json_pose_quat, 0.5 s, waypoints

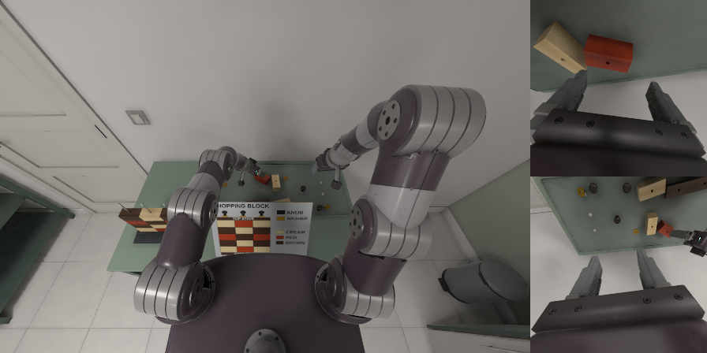R 468 -230 354, 36 4 -93, -10 99 1, 57. L 652 46 111, 44 -29 -85, 55 84 0, 94. Base. Head 0 54. Camera 17 -8 944, 58 0 -81, 0 -100 0
{"right": {"position": [0.468, -0.230, 0.354], "rotation": [0.185, -0.051, 0.981, 0.013], "gripper": 0.057}, "left": {"position": [0.652, 0.046, 0.111], "rotation": [0.261, 0.276, 0.922, -0.076], "gripper": 0.094}, "base": [0.000, 0.000, 0.000], "head": [-0.001, 0.948]}

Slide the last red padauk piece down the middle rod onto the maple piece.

{"right": {"position": [0.468, -0.226, 0.356], "rotation": [0.184, -0.052, 0.981, 0.012]}, "left": {"position": [0.652, 0.050, 0.111], "rotation": [0.262, 0.275, 0.922, -0.078]}, "base": [0.003, -0.019, 0.001], "head": [0.001, 0.949]}
